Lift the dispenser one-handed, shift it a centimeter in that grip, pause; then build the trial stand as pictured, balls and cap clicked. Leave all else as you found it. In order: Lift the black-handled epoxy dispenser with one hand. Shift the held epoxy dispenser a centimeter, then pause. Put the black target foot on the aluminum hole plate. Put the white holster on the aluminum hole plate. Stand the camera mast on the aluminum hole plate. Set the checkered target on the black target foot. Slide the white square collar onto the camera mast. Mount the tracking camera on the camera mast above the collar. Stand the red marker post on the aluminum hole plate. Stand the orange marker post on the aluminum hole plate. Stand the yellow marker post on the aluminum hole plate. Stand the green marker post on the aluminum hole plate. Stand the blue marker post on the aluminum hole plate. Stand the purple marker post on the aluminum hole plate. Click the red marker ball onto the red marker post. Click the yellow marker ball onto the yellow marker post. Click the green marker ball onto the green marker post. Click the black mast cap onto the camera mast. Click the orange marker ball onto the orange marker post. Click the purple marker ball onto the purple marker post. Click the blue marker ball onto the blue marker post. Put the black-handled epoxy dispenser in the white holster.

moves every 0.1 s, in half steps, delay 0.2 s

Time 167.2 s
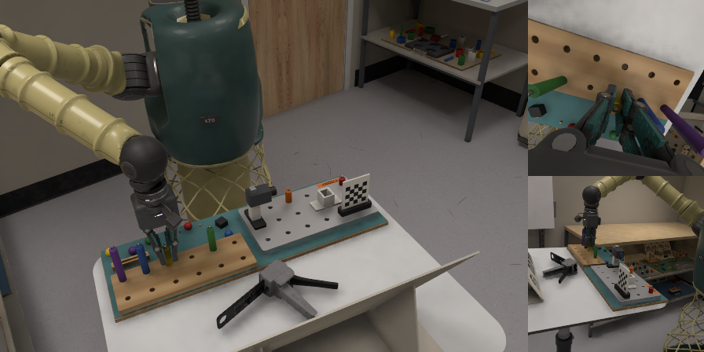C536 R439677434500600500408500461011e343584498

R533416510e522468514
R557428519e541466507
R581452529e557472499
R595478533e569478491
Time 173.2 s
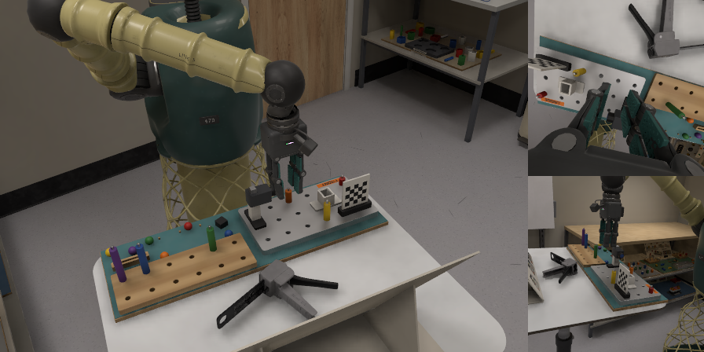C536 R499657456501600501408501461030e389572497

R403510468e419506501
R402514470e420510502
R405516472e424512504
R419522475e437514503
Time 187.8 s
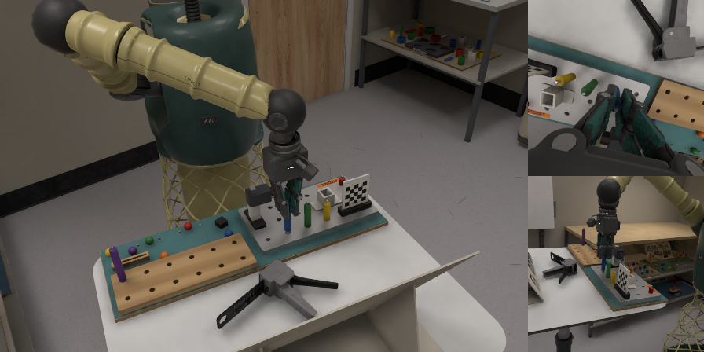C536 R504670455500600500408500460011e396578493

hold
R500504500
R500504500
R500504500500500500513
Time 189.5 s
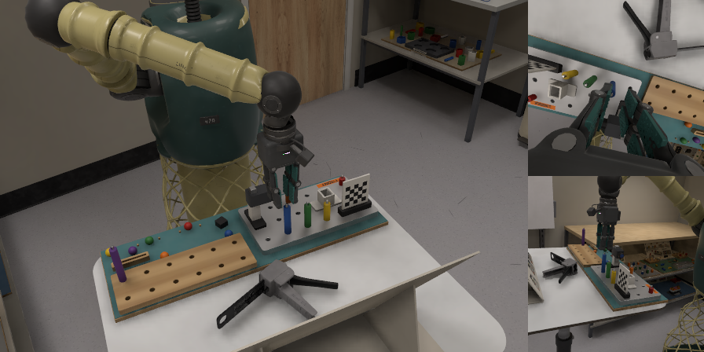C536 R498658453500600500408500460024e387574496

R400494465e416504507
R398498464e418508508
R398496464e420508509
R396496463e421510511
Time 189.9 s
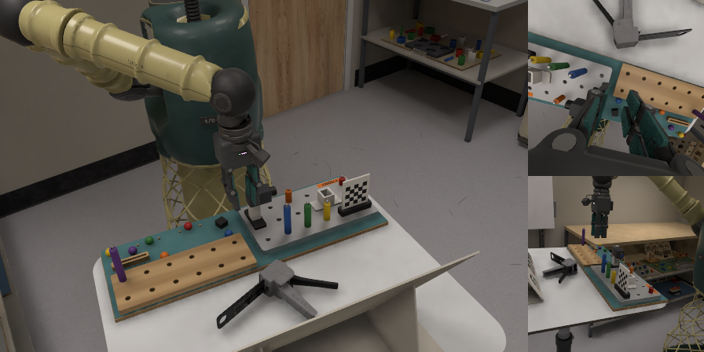C536 R476655446500600501408500460030e368574498

R398498464e423514512
R398498464e426514515
R398498464e429514517
R398496464e429518517
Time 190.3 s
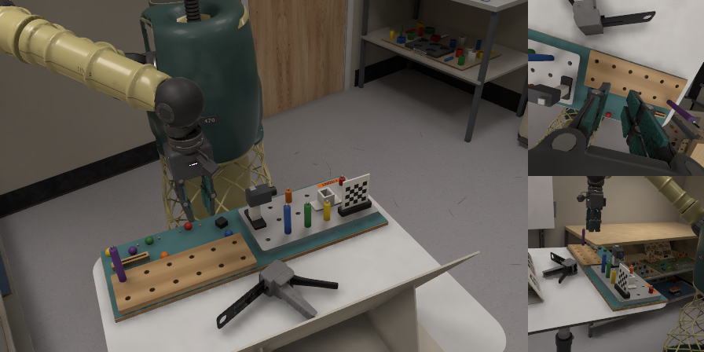C536 R453654438500600501408500460030e351577500

R398500464499500502500e432520516
R400504465e436520516
R410510467e446520513
R424516473e456520511
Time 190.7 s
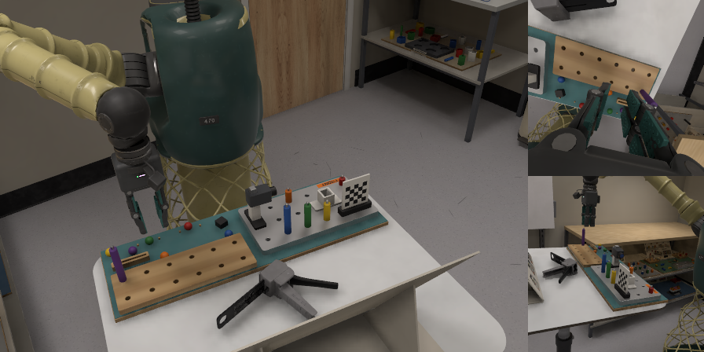C536 R431654430500600501408500460030e336582504

R451524483e472518505
R475524491
R493516497
hold
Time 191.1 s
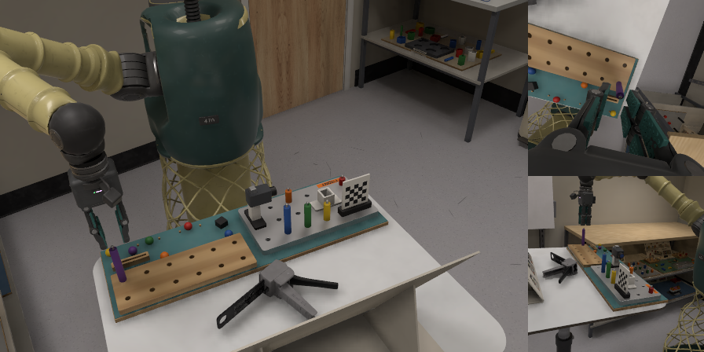C536 R417658425500600501408500460030e329586505

hold
hold
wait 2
R504500502
hold
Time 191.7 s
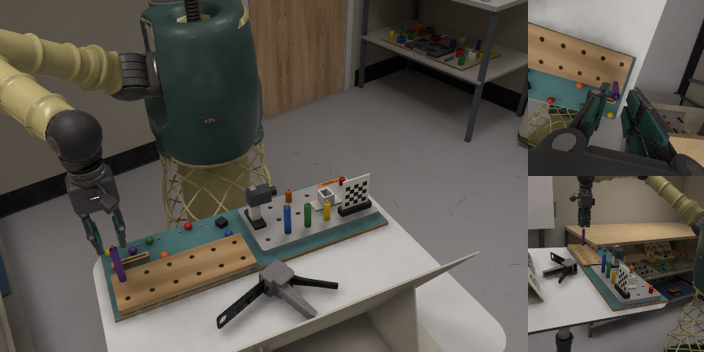C536 R416659425500600500408500460030e329586505

hold
hold
R500512500
R500528500
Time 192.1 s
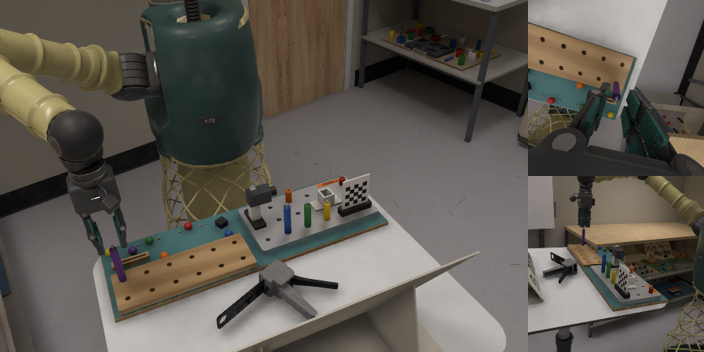C536 R416660425500600500408500460030e329586505

R500536500
R500536500
R500526500e492516494
R502518501e493514495
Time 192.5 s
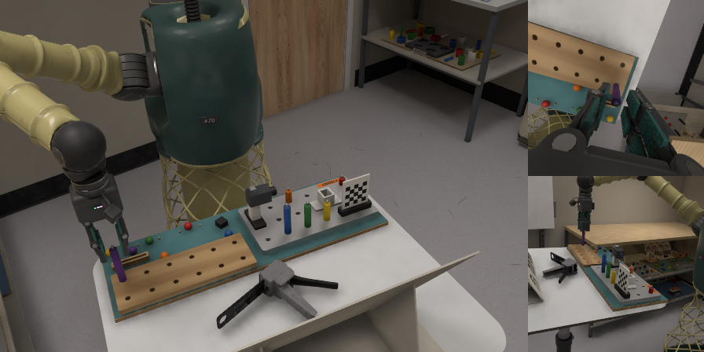C536 R416667425500600501408500460030e329587504

Re496506498
R501502503
hold
R500500500500500500470
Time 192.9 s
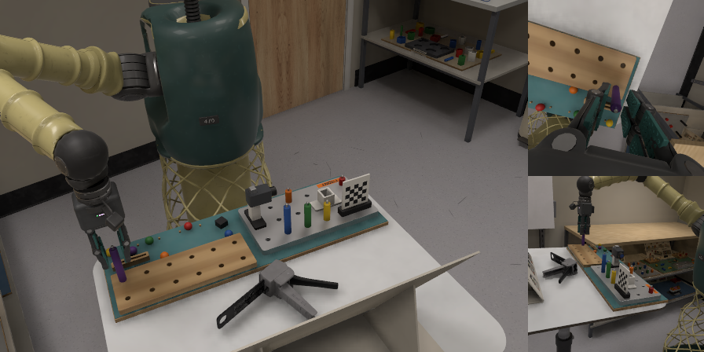C536 R416669425500600500408500460030e329589503

hold
R502500501
hold
hold
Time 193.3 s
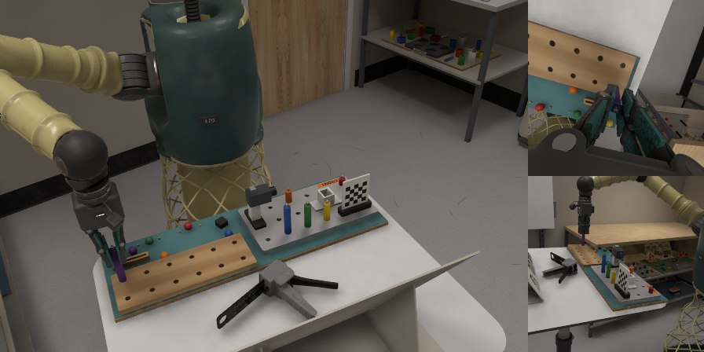C536 R416669425500600501408500460011e329589503

hold
R502480501
R505462502
R530456511
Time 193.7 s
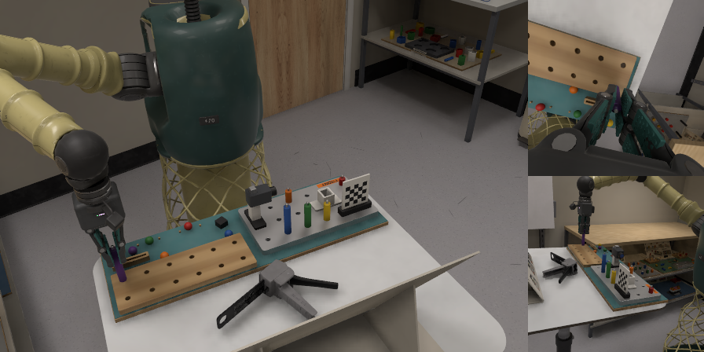C536 R416668425500600501408500460011e329589503

R559460519
R583470525e548476490
R593480532e552480486
R593490532e557482485
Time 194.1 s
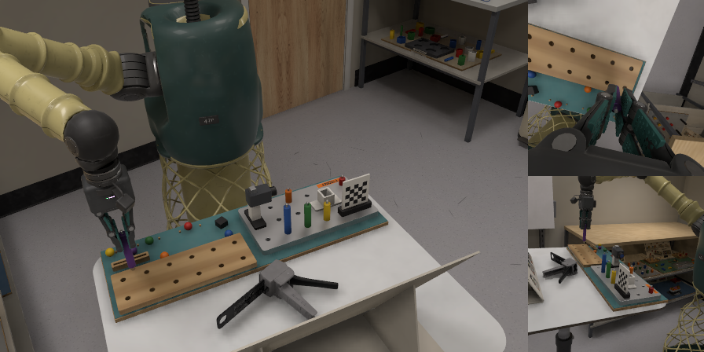C536 R427659428500600500408500460011e336583503

R595494533e561482485
R597496534e563484486
R596496531499500497500e565482487
R596496531e567484488
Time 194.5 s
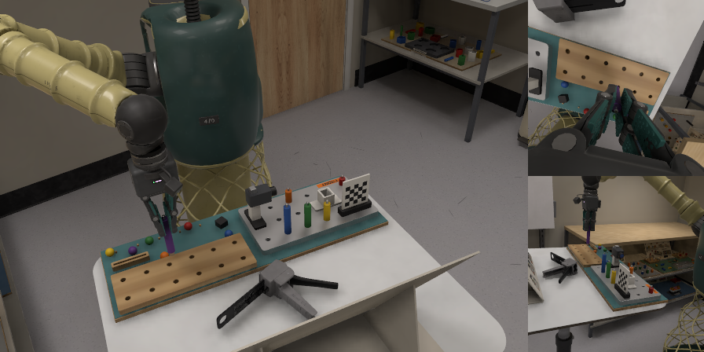C536 R447658435499600500408499460011e349579499

R595496533e568488488
R595496533e572490490
R595496533e574490491
R595500533e574492491
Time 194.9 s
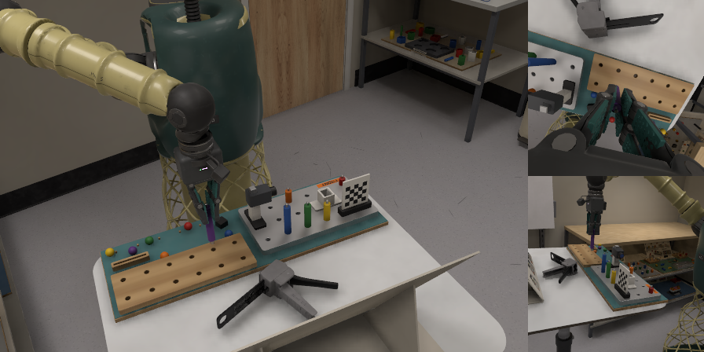C536 R468657442500600500408500460011e365576497

R591506531e574496491
R578516526e564502493
R562522523e553506493
R537526514e532508492
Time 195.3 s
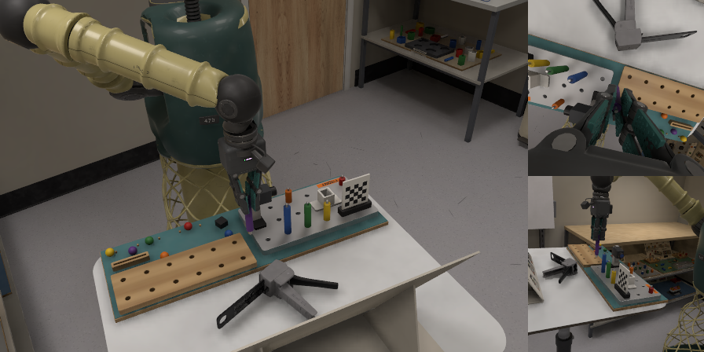C536 R487659448500600500408500460011e381575495

R515526505e514508493
R504518502e502506495
Re499502497
hold
